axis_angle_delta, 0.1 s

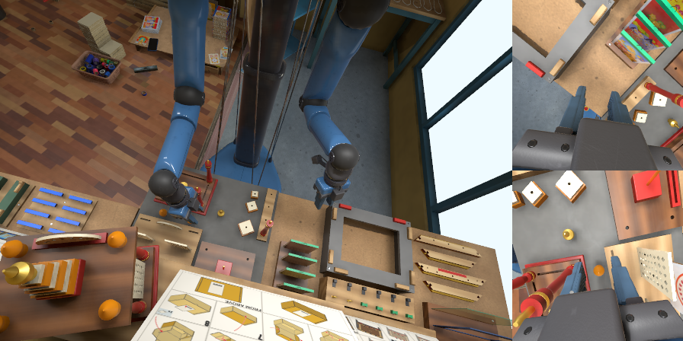R 528 -88 945, 2 33 -95, 100 -3 1, 39. L 404 323 1033, 22 13 -97, 50 -86 0, 35. Base. Camera 764 65 1822, -47 1 -89, -22 97 13

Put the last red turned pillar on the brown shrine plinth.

right position: 0.1 4.9 1.7; rotation: -0.99 0.01 0.12 4.3
left position: -0.1 0.0 0.0
base: 0.0 0.0 0.0
